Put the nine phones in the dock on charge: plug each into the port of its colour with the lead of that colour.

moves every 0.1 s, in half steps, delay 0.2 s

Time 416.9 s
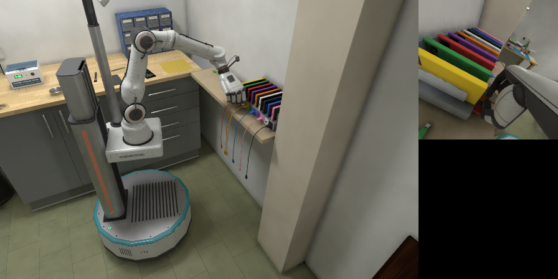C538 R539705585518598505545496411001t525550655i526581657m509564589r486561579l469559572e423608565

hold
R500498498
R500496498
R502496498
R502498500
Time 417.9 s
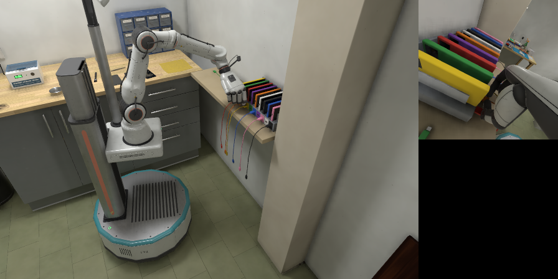C538 R540705586517598504543496410001t524550655i526581657m509564589r486561579l469559572e425608565

hold
hold
R500498502
R500498504
R500498504
R500498504
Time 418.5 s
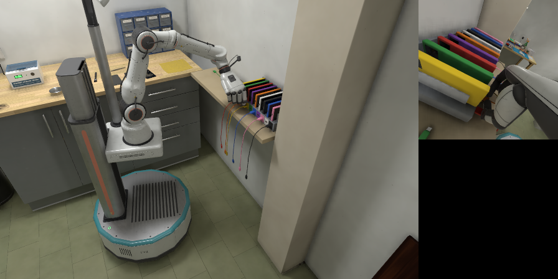C538 R540705586517598504543496410001t524550655i526581657m509564589r486561579l469559572e425608565

hold
R502498500
hold
R504498498
R502500500
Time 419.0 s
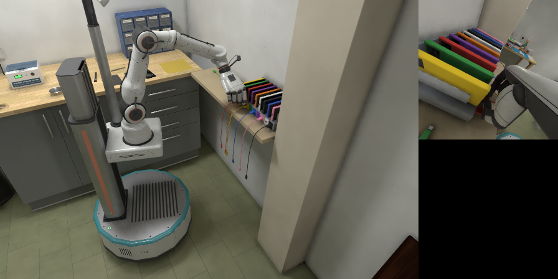C538 R540705586518598504543496410001t524550655i526581657m509564589r486561579l469559572e425608566

R502500502t504513493
hold
R500498502
hold
hold
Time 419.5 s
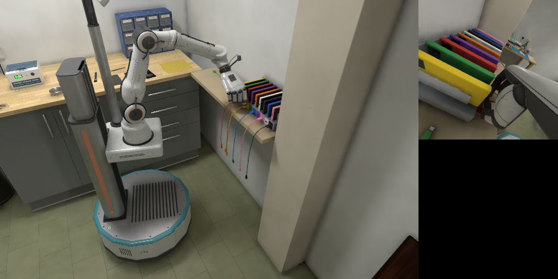C538 R541705587518598504543496410001t525550655i526581657m509564589r486561579l469559572e426608566

hold
hold
R496500498
R494500497
R490498495
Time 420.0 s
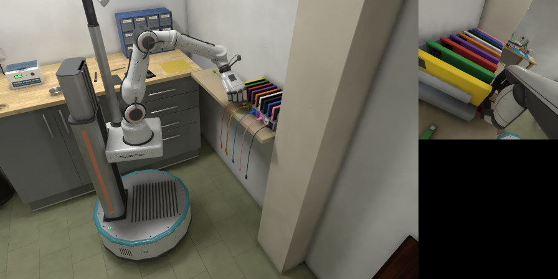C538 R541705587518598504544496410001t526550655i526581657m509564589r486561579l469559572e426608566

R485496491
R481494490
R479492490
R479492492
R485492493
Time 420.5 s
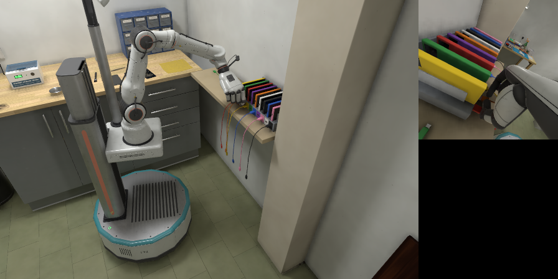C538 R538704585518598504544496410001t526550655i526581657m509564589r486561579l469559572e423607565

R492496495
hold
hold
hold
hold
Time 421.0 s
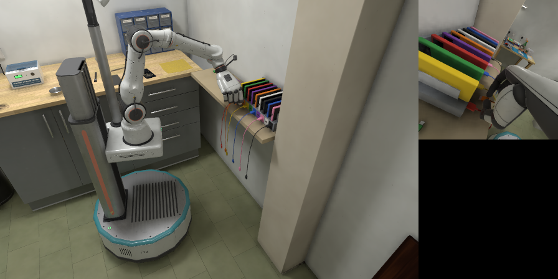C538 R535703584518598504544496410001t526550655i526581657m509564589r486561579l469559572e420607563

hold
Rt500513494
hold
hold
hold
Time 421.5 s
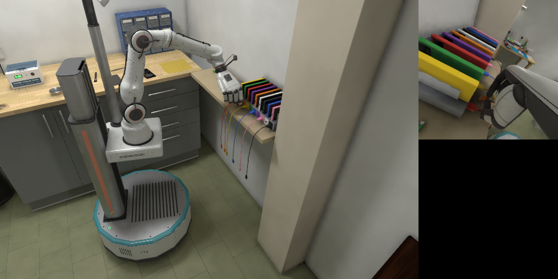C538 R535703584518598504544496410001t526550655i526581657m509564589r486561579l469559572e420607563

hold
R494500495
R487502493500498502500
R481506490498496502500
R477508486496494502500
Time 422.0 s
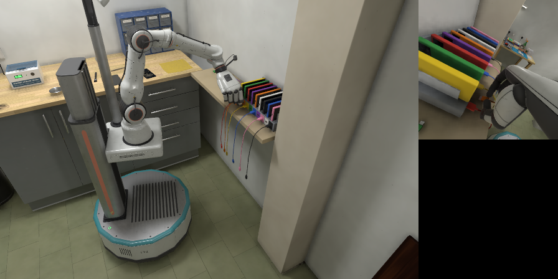C538 R535704584517598504544496410001t526551655i526581657m509564589r486561579l469559572e420606563

R477510486
R481508488498496502500
R487508493
R494508497
R496508498
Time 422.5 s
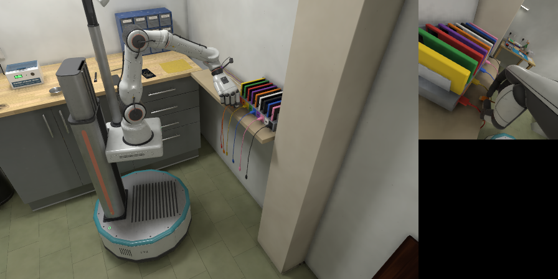C538 R530706581516599503547495412001t526551655i526581657m509564589r486561579l469559572e416605561

R496508496
R496508498
R498508498
R498508498
hold
